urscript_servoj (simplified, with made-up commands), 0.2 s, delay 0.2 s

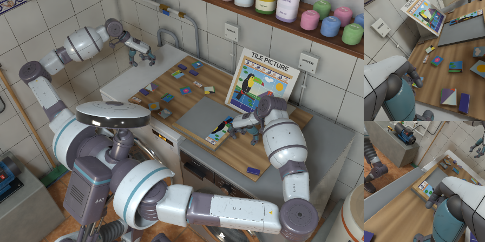R joints 125 64 -78 113 120 -80 -55, 613 -227 90, 3 -6 -100, -23 97 -7, 43, tips 22 15 149, 21 101 150, 9 55 93. L joints 149 83 -99 103 114 -70 -31, 664 463 145, 1 1 -100, -65 76 0, 37, tips 23 -18 142, 23 -98 144, 8 -54 93. Torso joints 284. Base. Camera -248 -791 1314, 46 51 -73, 68 -73 -8
right: servoj([2.1748, 1.1125, -1.3662, 1.9635, 2.0903, -1.3914, -0.9557])
right: rq_move(164)
right: set_thumb([0.022, 0.015, 0.149])
right: set_index([0.021, 0.101, 0.150])
right: set_middle([0.009, 0.055, 0.093])
left: servoj([2.5959, 1.4462, -1.7362, 1.7984, 1.9826, -1.2143, -0.5360])
left: rq_move(175)
left: set_thumb([0.023, -0.018, 0.142])
left: set_index([0.023, -0.098, 0.144])
left: set_middle([0.008, -0.054, 0.093])
set_torso([0.284])
set_base([0.000, 0.000, 0.0000])

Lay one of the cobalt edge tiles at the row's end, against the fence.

right: servoj([2.1057, 1.3124, -1.3529, 1.9977, 2.2009, -1.4773, -1.2136])
right: rq_move(165)
right: set_thumb([0.021, 0.015, 0.149])
right: set_index([0.022, 0.101, 0.150])
left: servoj([2.5937, 1.4455, -1.7379, 1.7981, 1.9811, -1.2132, -0.5365])
left: set_thumb([0.023, -0.019, 0.142])
set_torso([0.285])
